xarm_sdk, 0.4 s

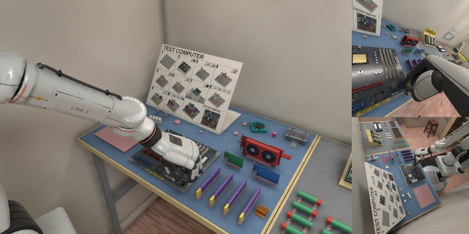R 516 8 50, 0 1 -100, 83 -55 0, 10, tips 21 48 177, 34 80 179, 9 79 179, -14 57 94, -30 55 84. Base. Camera 165 -453 667, 49 67 -56, 79 -61 -4
arm.set_servo_cartesian([515.5, 7.8, 49.9, -179.9, -0.5, 56.5])
arm.set_gripper_position(62)
arm.move_thumb(20.8, 48.2, 176.8)
arm.move_index(34.0, 79.5, 178.6)
arm.move_middle(8.7, 79.4, 179.1)
arm.move_ring(-13.8, 57.4, 93.5)
arm.move_little(-30.0, 55.3, 84.2)
base.move(0.0, 0.0, 0.0)

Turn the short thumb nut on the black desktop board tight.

arm.set_servo_cartesian([516.8, 8.9, 48.8, -179.9, -0.2, 11.6])
arm.set_gripper_position(0)
arm.move_thumb(23.9, 70.9, 169.5)
arm.move_index(31.7, 70.7, 174.8)
arm.move_middle(8.7, 71.3, 173.7)
arm.move_ring(-13.8, 57.4, 88.1)
arm.move_little(-29.1, 56.6, 79.3)
